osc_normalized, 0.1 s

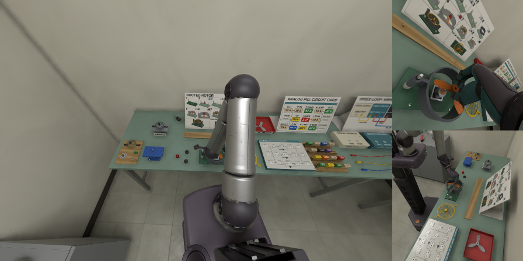R 427 -76 115, -1 -21 -98, 89 -45 9, 16, tips 15 29 125, 24 60 126, 6 60 125, -10 43 55, -22 42 51. Base. Head -10 52. Camera 16 141 897, 61 -11 -79, -17 -99 0

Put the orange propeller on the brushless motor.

[0.000, -0.001, -0.014, -0.007, -0.005, 0.000, 0.98, 0.000, 0.000, 0.000, 0.000, 0.000, 0.000, 0.000, 0.000, 0.000, 0.000, 0.000, 0.000, 0.000, 0.000, 0.000, 0.000, 0.000, 0.000, 0.000, 0.000]
